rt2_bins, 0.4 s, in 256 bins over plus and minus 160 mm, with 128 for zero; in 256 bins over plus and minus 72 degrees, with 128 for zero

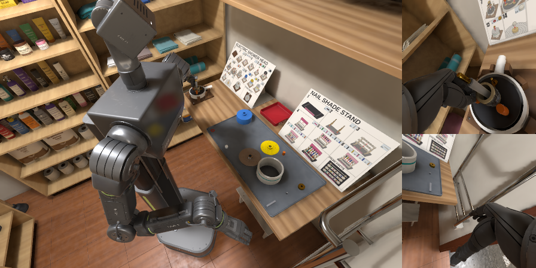R 380 -202 137, 0 0 -100, 100 0 0, 81, tips 13 -10 103, 18 89 104, 3 90 105, -11 90 102, -24 88 86. L -77 702 84, 0 1 -100, 5 -100 -1, 0, tips 13 -35 104, 20 -41 105, 5 -39 103, -8 -34 53, -18 -34 48. Base. Camera 399 -407 925, -26 60 -75, 96 27 -11

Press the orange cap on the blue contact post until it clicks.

0 128 128 128 128 128 128 0 128 128 128 128 128 128 128 128 128 128 128 128 128 128 128 128 128 137 128 128 128 255 129 124 126 128 130 127 127 130 127 128 128 127 128 128 126 128 128 128
